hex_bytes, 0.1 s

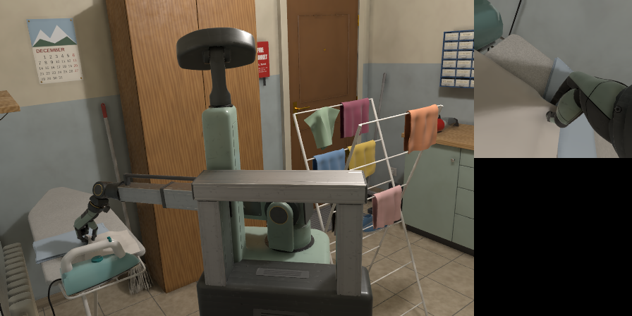R -674 745 1466, 1 99 16, -93 7 -36, 3, tips 14 32 122, 17 55 122, 7 43 67, -10 40 59. Camera 1656, -2 28 96, 100 7 0

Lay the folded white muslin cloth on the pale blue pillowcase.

7FD7F07FF800800800FFF8008008008008008008018017E9800800800
